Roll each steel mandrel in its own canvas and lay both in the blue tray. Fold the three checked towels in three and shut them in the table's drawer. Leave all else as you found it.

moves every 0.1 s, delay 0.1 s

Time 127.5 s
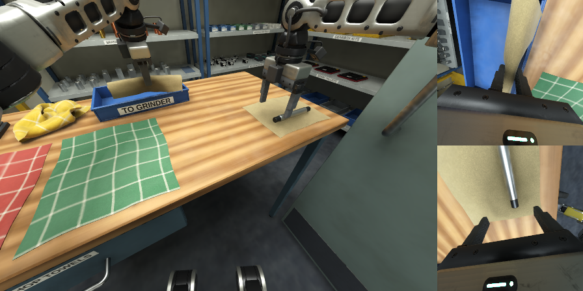C542 R543556351500600500546501411095e588501294 L438545378487596525545528415023e426513298 E497543

R495504493500500500503 L477505515502497501500
R497504494 L483505512502498501500
R498504496 L489505509502499501500
R499505497 L494507506
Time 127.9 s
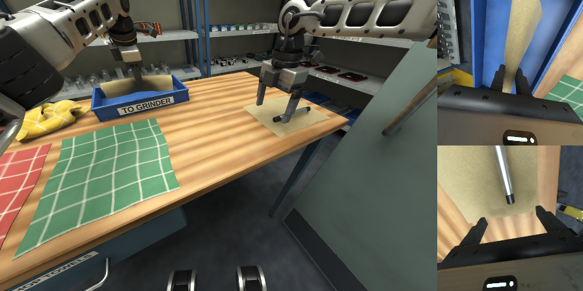C542 R540558348500600500546500411104e589501294 L428548385484595527548532418023e434514300 E497543

R500505498 L497510503
R500506499 L499512502
R499506500 L498513502
R500506500 L499514502
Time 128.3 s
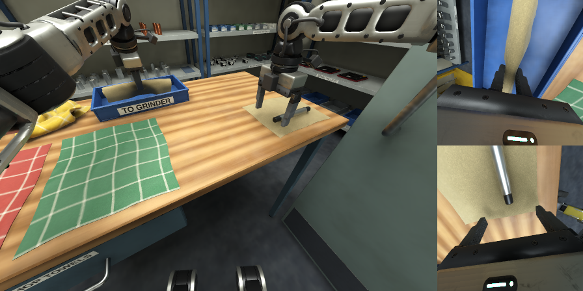C542 R540560347500600500546500411104e589502294 L426552387483595528548533419023e434516301 E497543

R500505500 L500513501
R500504499 L500510500
L500506500
R500501500 L500502500
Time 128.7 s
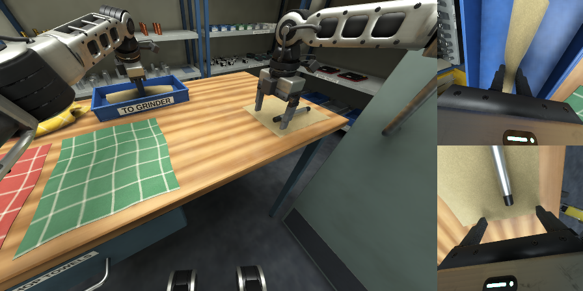C542 R540562347500600500546500411104e589502294 L426559387483595528548532419023e431519301 E497543

hold
hold
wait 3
L500497500
hold
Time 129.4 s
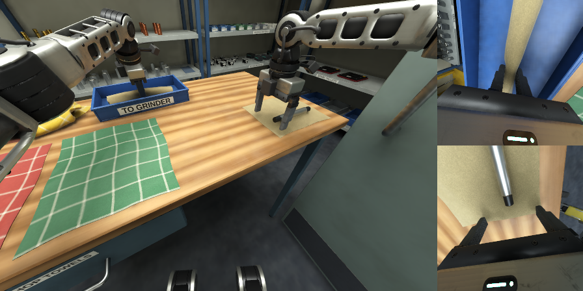C542 R540562347500600500546500411104e589503294 L426559387484595528548532419023e431520301 E497543

hold
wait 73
L501499500
L501501499
L501504499
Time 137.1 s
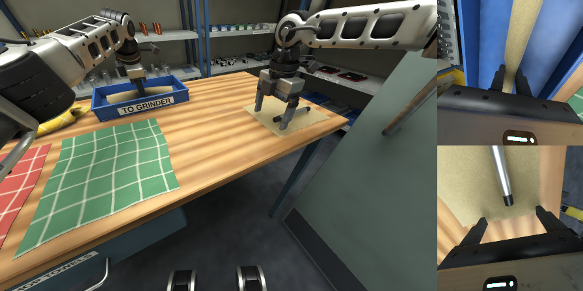C542 R540562347500600500546500411104e589503294 L426559387484595528548532419023e432520301 E497543

L500505499
L500505499
L500504499
L500504499
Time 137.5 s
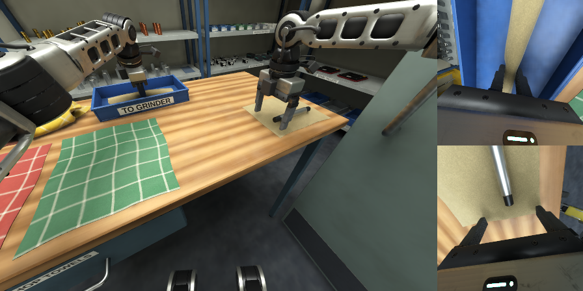C542 R540562347500600500546500411104e589503294 L426562387484595528548532419023e429521301 E497543

L501502500
L501501500
L501501499
L500502499
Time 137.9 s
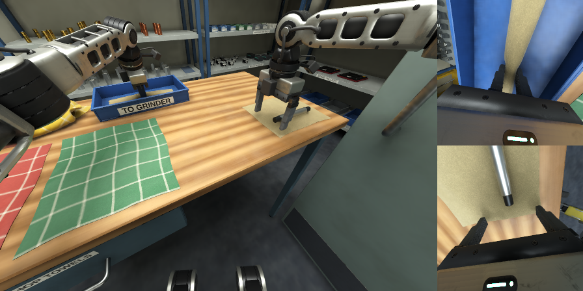C542 R540562347500600500546500411104e589503295 L426563387484595528548533419023e428522301 E497543

hold
L500503500
hold
L500503499
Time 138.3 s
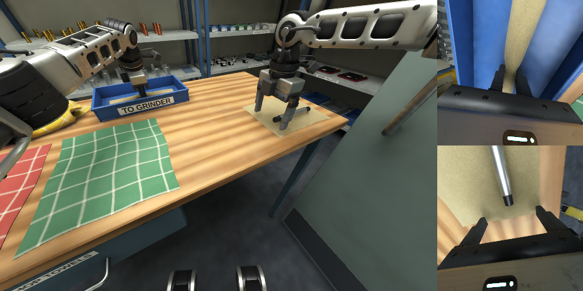C542 R540562347500600500546500411104e589503295 L426564387484594529549533419023e427523301 E497543

L500499500500500500500
hold
hold
hold
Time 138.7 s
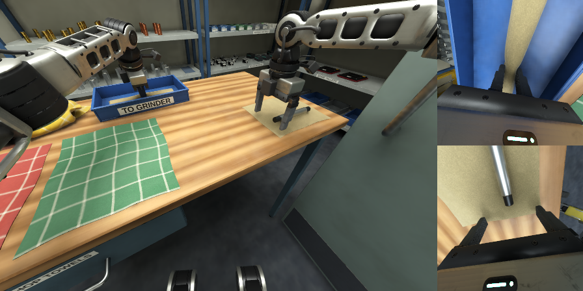C542 R540562347500600500546500411104e589503295 L426564387484595529549533419023e427522301 E497543

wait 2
L500500499499500501510
L500500499499500501516
L500500500499500501500
L500501500499500500503
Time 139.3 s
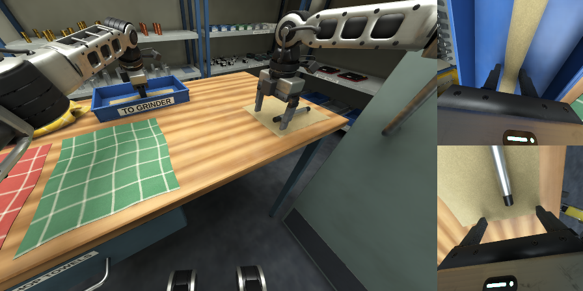C542 R540562347500600500546500411104e589503295 L426563387483595528548532419039e428522301 E497543

hold
L500500500
L500498500
L500495499
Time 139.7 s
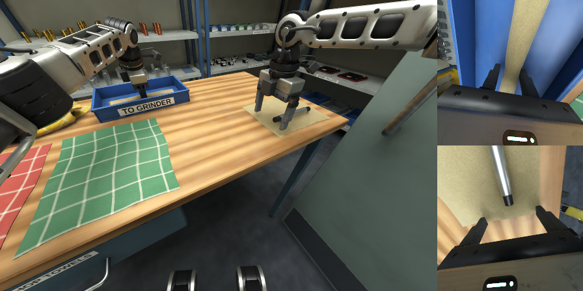C542 R540562347500600500546500411104e589503295 L426563387484595527548532418042e429522301 E497543

L501491499
L501489498
L502487497
L502486496
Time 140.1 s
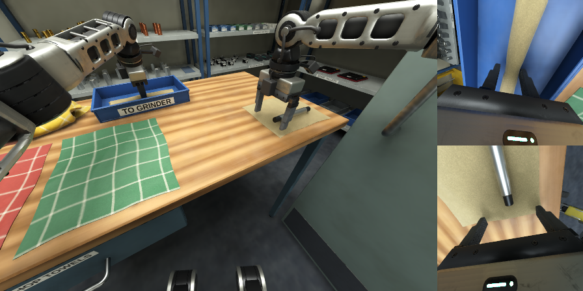C542 R540562347500600500546500411104e589503295 L427560386483595527548532418042e429520301 E497543

L503485496
L503484495
L503485495
L503487494
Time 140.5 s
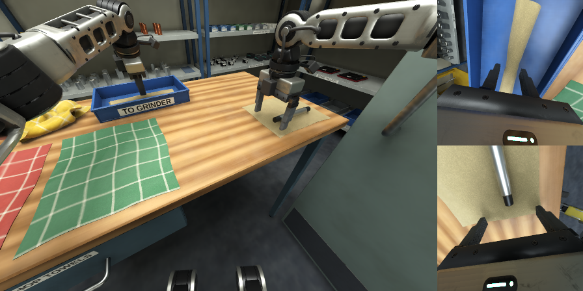C542 R540562347500600500546500411104e589503295 L428553384483595527548532418042e427517300 E497543

L504488491499500500500
L504489487498500499496
L504489481496501498500
L505489477495501497494
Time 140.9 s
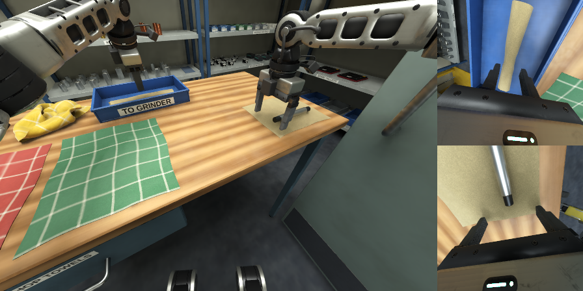C542 R540562347500600500546500411104e589503295 L430548381484595526548531418040e424515299 E497543

L507489474494501497500
L507489473494502496497
L506490474494502496500e486495494
L504492477494501497500e489495494
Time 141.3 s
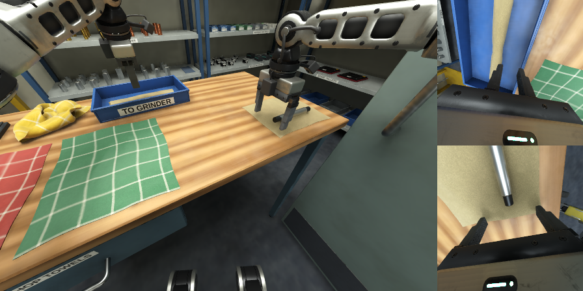C542 R540562347500600500546500411104e589503295 L432543370489598519548522415031e416514296 E497543

L503495483495501498500
L502497489497501498500
L501498494498500499500
hold
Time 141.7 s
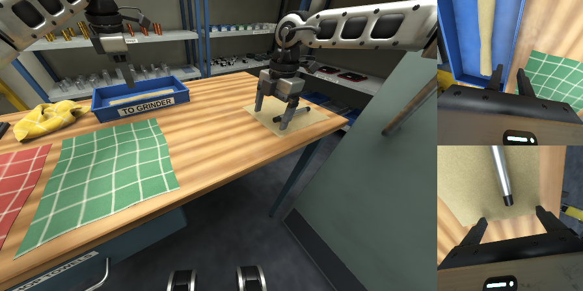C542 R540562347500600500546500411104e589503295 L434541362493599512547514413031e412513294 E497543

hold
hold
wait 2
L500501501
hold
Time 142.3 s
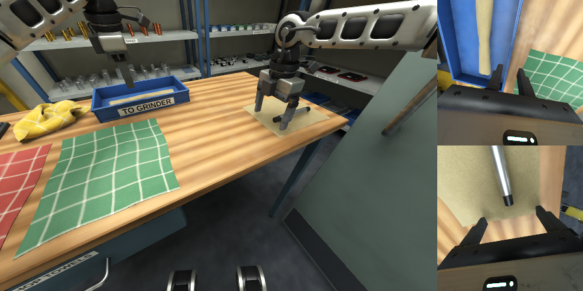C542 R540562347500600500546500411104e589503295 L434541362493599511547514413031e413513294 E497543

hold
hold
R500502500
R500504500
R500507500
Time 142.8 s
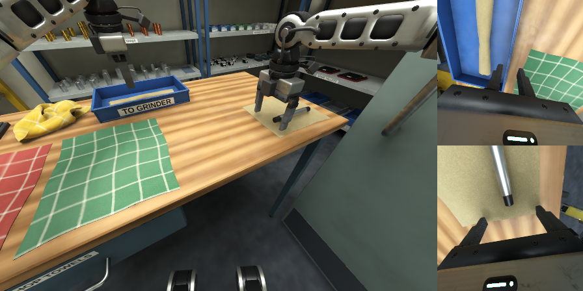C542 R540563347500600500546500411104e589503295 L434541362493599511547514413031e413513294 E497543

R500508500
R500507500
R500505500
R500503500
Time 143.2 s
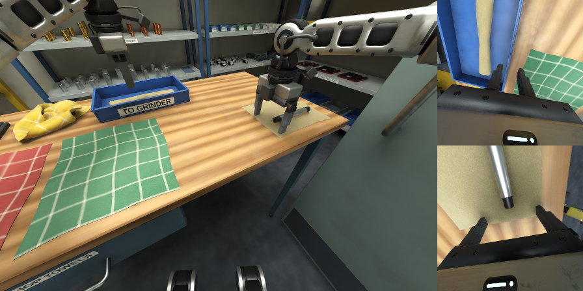C542 R540566347500600500546500411104e589504295 L434541362493599511547514413031e413513294 E497543

hold
hold
hold
R500501500
R500502500
R500503500
R500504500
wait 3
R499504499
